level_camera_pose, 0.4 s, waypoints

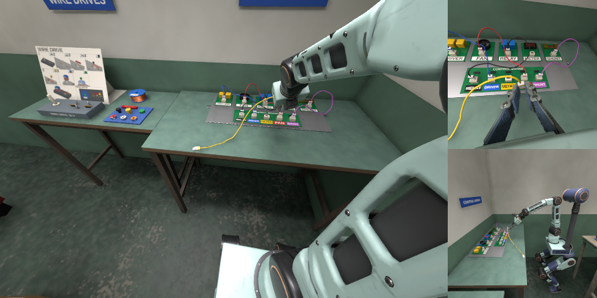R 243 329 554, 24 73 64, 96 -29 -3, 15. Base. Camera 1287, 0 73 69, 100 0 0
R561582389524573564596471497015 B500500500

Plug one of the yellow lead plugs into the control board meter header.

R554594404509573567599500487000
